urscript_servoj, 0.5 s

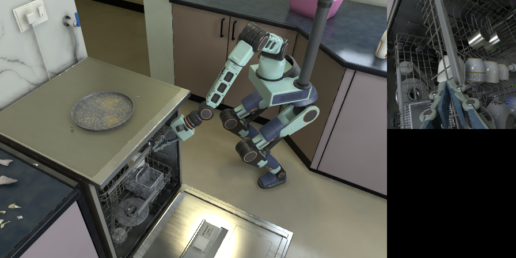R joints -45 54 -17 99 58 -23 97, 685 248 494, 80 -6 -60, 50 -50 71, 8. Torso joints 142. Camera 814 1288 1539, -21 -71 -67, -96 27 1
servoj([-0.7784, 0.9360, -0.3050, 1.7209, 1.0187, -0.4014, 1.6976])
rq_move(240)
set_torso([0.142])

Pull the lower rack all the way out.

servoj([-0.6428, 1.0457, -0.1045, 1.7015, 0.7218, -0.4868, 1.9889])
rq_move(195)
